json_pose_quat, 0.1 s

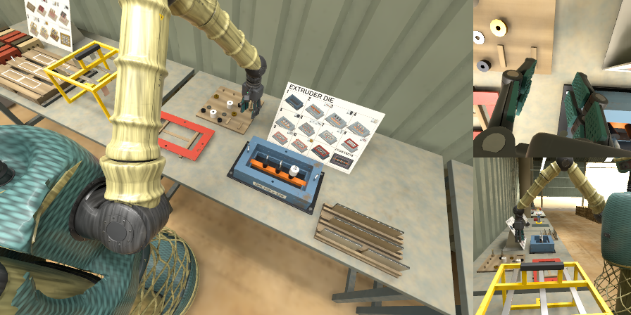R 730 -390 139, -1 -1 -100, -44 -90 1, 52. Base. Camera -53 -472 863, 57 9 -82, 23 -97 5
{"arm": {"position": [0.730, -0.390, 0.139], "rotation": [0.003, 0.975, -0.224, -0.002], "gripper": 0.052}, "base": [0.000, 0.000, 0.000]}

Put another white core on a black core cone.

{"arm": {"position": [0.768, -0.353, 0.125], "rotation": [0.000, 0.971, -0.241, 0.001]}}
